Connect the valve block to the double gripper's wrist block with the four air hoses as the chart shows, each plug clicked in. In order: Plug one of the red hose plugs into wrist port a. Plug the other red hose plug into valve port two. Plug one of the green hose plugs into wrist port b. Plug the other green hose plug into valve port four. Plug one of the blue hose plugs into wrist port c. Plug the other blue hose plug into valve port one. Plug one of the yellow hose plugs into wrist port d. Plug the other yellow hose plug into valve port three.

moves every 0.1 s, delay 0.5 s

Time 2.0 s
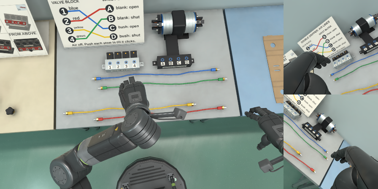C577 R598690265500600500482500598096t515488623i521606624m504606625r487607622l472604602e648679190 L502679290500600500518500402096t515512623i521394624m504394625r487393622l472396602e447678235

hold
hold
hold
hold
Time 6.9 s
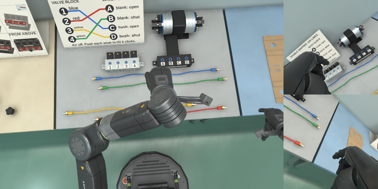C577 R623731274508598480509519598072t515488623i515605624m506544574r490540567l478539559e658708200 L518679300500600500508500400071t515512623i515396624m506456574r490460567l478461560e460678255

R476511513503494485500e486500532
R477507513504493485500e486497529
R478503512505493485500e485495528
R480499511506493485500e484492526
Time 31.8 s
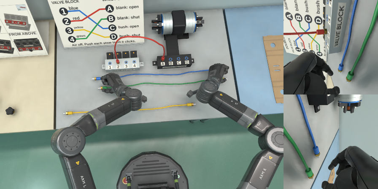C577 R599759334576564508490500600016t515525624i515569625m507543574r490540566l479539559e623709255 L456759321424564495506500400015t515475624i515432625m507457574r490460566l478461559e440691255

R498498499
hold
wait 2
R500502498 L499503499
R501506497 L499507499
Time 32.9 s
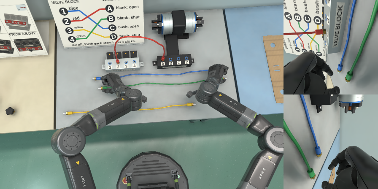C577 R599760334576564508490500599016t515525624i515569625m507543574r490540566l479539559e622709255 L456760321424564495506500400015t515475624i515432625m507457574r490460566l478461559e440691255

R499508498 L499508499
hold
Ri500499500
Rt501507499i501492499m500500499r500501498l500500499
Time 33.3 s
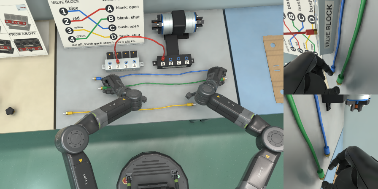C577 R600767333577564506492500600016t515525624i515569625m507543574r490540566l479539559e622712255 L456767322424564494508500400015t515475624i515432625m507457574r490460566l478461559e441696256

Rt502513497i502486497m500500497r500500497l501500497 Lt502500500
Rt502519495i503480494r500500497 Lt501497500i500502500
R500500499t503525491i504474490m500500497r500500497l501501497 L499500499t501495500i500505500
R500499499t503522491i504477490m500500497r500500497 L499499499
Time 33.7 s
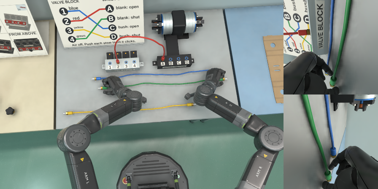C577 R600771333577564506492500600016t514525624i515569625m507543574r490540566l479539559e621714256 L456771322424564494508500400015t514475624i515432625m507457574r490460566l478461559e442699257

R500498499t503522491i504476490m500500497r500500497l500500498 Lt501495500i501506500
Rt503523490i504476489m500500497r500500497l500500498 Lt501495500i501506500
Rm500500497l500500498 Li501506500
Rt506523491i500475489m500500497r500501497l500501498 Lt501495500i501507500
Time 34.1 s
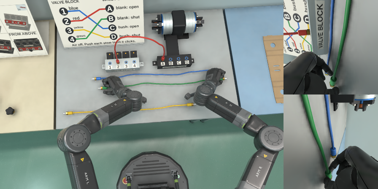C577 R600771333577564506492499600002t515535622i516561624m507543571r490540564l479539557e621714256 L456771322424564494508500400015t514475624i515432625m507457574r490460566l478461559e442699257

R500501498 Lt500495500i501507500
Rt508523490m500501498r500501498l500501499 Lt501499500i501504499
L499500498t501489496i502515495m500500499r500500499
Lt503477491i505525489m500500497r500500497l501499498
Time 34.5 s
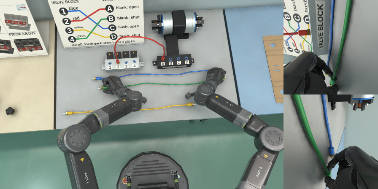C577 R600770334577564506493499600000t512537622i519559624m507543567r490540560l479540554e621714256 L456771322424564494508500400006t514468624i515437626m507457574r490460566l478461559e442699257

Rt506525489i503476488m500501499r500501499l500501499 Lt504469486i506531484
Lt504471486m500500497r500500497l501499497
R501498498500500502500 L500498498500499499500t504470486i507532484m500500497r500500497
R501493499500501504500r499501499 L499493498502498497500m500500497l500500498
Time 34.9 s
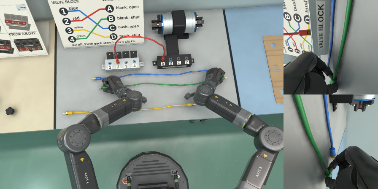C577 R600771333576564506492500600000t513536622i517559624m507544565r490541557l478541552e621714256 L456771322424564495508501400003t515466625i515440627m507457574r490460566l478461559e442698257

R501485499501502507500 L499485499505496493500t503473488i506529486m500500497r500500497l500500498
R500476500502503512500t505518493i501482492m500500499 L498476499508494489500t502480493i504522491m500500497l500500498
R500471501502504515500t504510497i499490496r500501499 L497472498509492487500t502486495i503516494m500500497r500499497l500499498e485484492
R500469505502505516500t504509497i500492497 L495470499510491486500m500500497r500499497l500499498
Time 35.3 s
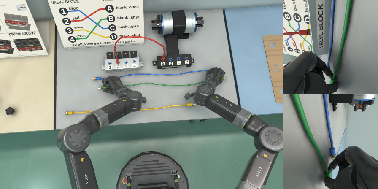C577 R600771333576564506492500600001t515536623i517559624m507545563r490542556l478542551e621714256 L456771322424564494508501400001t515465624i516442626m507457571r490460563l479460557e442698257

R499470508503505516500t501509497 L495470500510491486500m500500497l500499498
R498470509503505517500e504489497 L494470501510491486500m500499498r500499498l500499498
R497470510502504517500t499511497i501489497e502489499 L494471503510492486500
R497470511502504516500e500491500 L494471503510492486500
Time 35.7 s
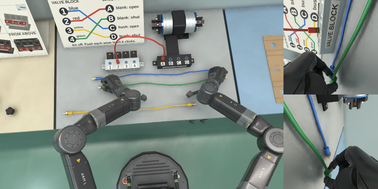C577 R600766334569572505495498600001t516536623i517559624m507545563r490543556l478542551e624712254 L456766322430571495513506401001t515465624i516441626m507456567r490460560l479460554e438696255

R496473512503504516500e498494502 L494473503509491486500m500499499r499498500
R494477513503505516500e497495501 L494477502510491486500
R494484513503505517500 L495484500510491486500
R494491512503505517500t500512496i502488496 L495491498510492486500
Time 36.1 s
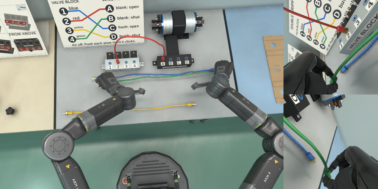C577 R599755337551586504503494600002t519535623i516560624m507545562r490543555l478542551e627708252 L455754322446584498528516405002t515465624i516441626m507456564r490459557l478459551e430690251

R494497511503504516500 L495498497510492486500
R493498512503504516500 L495499498510491486500
R493499512502504517500 L496499498510491486500
R493499512502505517500 L497499497510492486500
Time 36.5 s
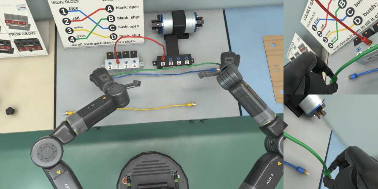C577 R597744342530595504511493599002t517535623i516560625m507545562r490543555l478542551e627704252 L454744324464593505543522412002t515466624i516441626m507455563r490457556l478458551e424687246

R490499510503505516500 L500500497510492486500e490507494
R483499509503505516500 L507499498510491486500
R474499507503504516500 L517500499510491486500
R464500504503504516500e491506507 L527500500510492486500
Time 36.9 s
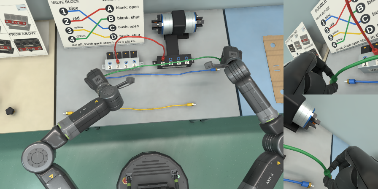C577 R593742348506600506519493598002t517535623i516560625m507545562r490543555l478542551e626706253 L452742324482597516558524422002t515466624i516442626m507455562r490457556l478458551e418689243

R455501501503504517500e491506506 L536502501510492486500
R452504498503505517500 L541504501511492486500
R452507497502505517500 L543507505511491486500t504485495e525511519
R453509496502504516500 L542509512510491486500e529512520
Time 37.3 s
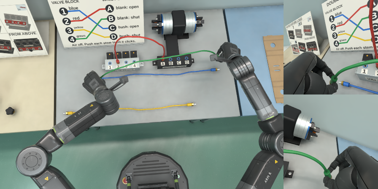C577 R588742352483598510527495596002t516535623i516560625m507545562r490543555l478542551e624709254 L454742324499596529572521434002t515466624i516442626m507455562r490457556l478458551e413692240

R458510495502504516500t500511497 L538510521510492486500e532515520
R468509494502504515500 L529509528509493487500t503482494i503519493
R477507495502503512500 L520508529507494490500t502483495i502517494
R486504496 L511504523504497495500t502480493i502520492
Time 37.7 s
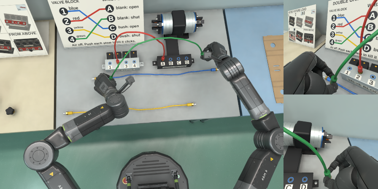C577 R570743354461591515534499594002t516535623i516560625m507545562r490543555l478542551e621712256 L468743325513589544583515446002t515466624i516442626m507455562r490457556l478458551e418696245

R492502497501501502500 L505502515502499498500t502478492i503524490
Li504523491r500500499
Lt502485495i503516494
hold
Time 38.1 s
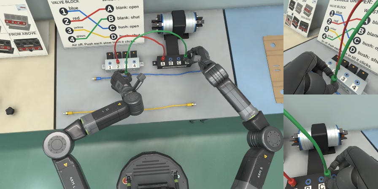C577 R551748352441578520540506592002t516535624i516560625m507545562r490543555l478542551e618720257 L485748336524577559591503459002t516465624i517442626m507455562r490457556l478458551e433704254

hold
hold
hold
hold
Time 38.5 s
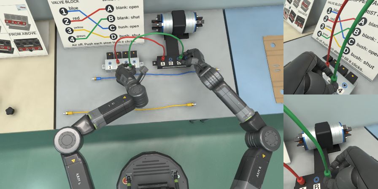C577 R548749352439576522541506591002t516535624i516560625m507545562r490543555l478542551e618721257 L488749342525575561592501460002t516465624i517442626m507455562r490457556l478458551e436705255

hold
hold
L499499499
hold
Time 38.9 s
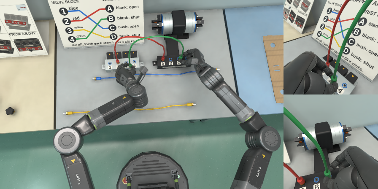C577 R548749352439576522540506591002t516535624i516560625m507545562r490543555l478542551e618721257 L487749341525575561592501460002t516465624i516441626m507455562r490457556l478458551e436705255

hold
R496499500 L500499502
R491500501501500499500t499512496 L502500506
R485501503503500498500 L506501512500500501500
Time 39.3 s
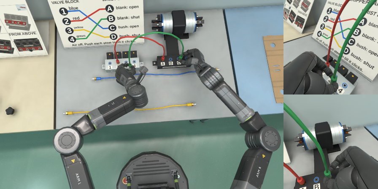C577 R548749352439576522540506591002t516535624i516560625m507545562r490543555l478542551e618721257 L487749341525575561592502460002t516465624i516441626m507455562r490457556l478458551e436705255

R481503505505500498500 L508503517500500502500
R480504505505500498500 L508504517500500502500e522502507
R483505504504500498500 L507505515
R489504502 L504504509501500501500t503482494i503519492
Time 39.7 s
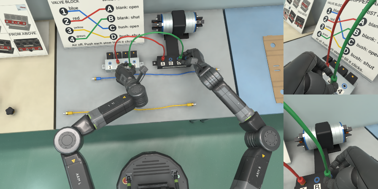C577 R547749352439576522540506591002t516535624i516560625m507545562r490543555l478542551e617721257 L487749342525575561592502460002t516465624i516441626m507455562r490457556l478458551e436705255

R495504500 L501504503t502484495i502518493
R498502499t502511496 L500502500t502486495i502516494
Lt502485495
hold
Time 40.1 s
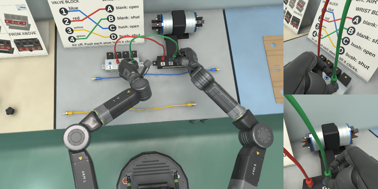C577 R540751355441576526540500592002t514536623i516560625m507545562r490543555l478542551e612723260 L491751349524576561592503460002t516465624i516441626m507455562r490457556l478458551e443706258

hold
hold
hold
hold
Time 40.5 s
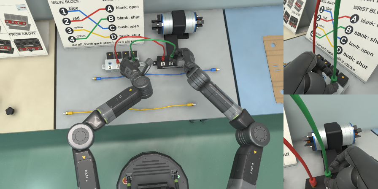C577 R538753355441576527540498591002t514535623i516560625m507545562r490543555l478542551e610724261 L492753351523575561592504460002t516466624i516442626m507455562r490457556l478458551e446708259

hold
L499498499
hold
hold
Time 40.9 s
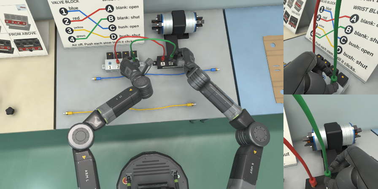C577 R538753355441576527540498591002t514535623i516560625m507545562r490543555l478542551e610724261 L492753352523575561592504460002t516466624i516442626m507455562r490457556l478458551e446708259

R499498499498500500500e497494502 L499499499499500501500
R499498499496500499500 L499500499498500502500
R499499500 L500501499
R499502499 L500502498
R499503499 L499502499
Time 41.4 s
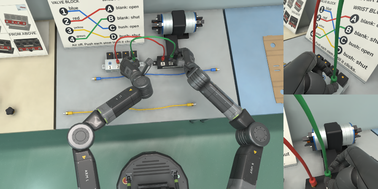C577 R538753355441576527540498591002t514535623i516560625m507545562r490543555l478542551e610724261 L491753352523575561592504460002t516466624i516442626m507455562r490457556l478458551e446708259

R499502498 L499502499
R499502498 L499503499
R500502499 Lt501485495
L499501499
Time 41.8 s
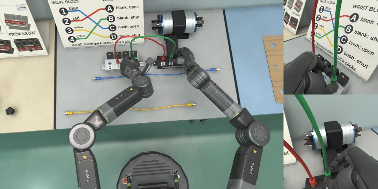C577 R538753355442578525540501591002t514535623i516560625m507545562r490543555l478542551e609722261 L491753352522577560592505460002t516466624i516442626m507455562r490457556l478458551e447707259

hold
R499500499t502515495i502485495
Rt502518493i503482493 L500500499t500482494i503519493
Rt503522491i504478490 Lt500477491i504523490
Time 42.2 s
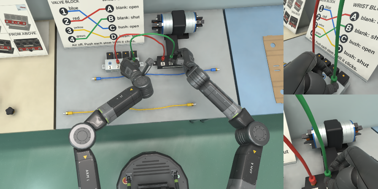C577 R538754355442578525540501592002t515536623i516560625m507545562r490543555l478542551e609723261 L491755352522577560592505460002t516466624i516442626m507455562r490457556l478458551e448708259

R499502499t503524490i505475489 L500502499501500501500t501474489i505526488
R499504499501500500500t503527488i505473487 L500505499t502472488i505529486
R499507498502500499500 L499507498501500502500t502470486i504532483
R499509498502500499500 L500509498501500502500i505532484
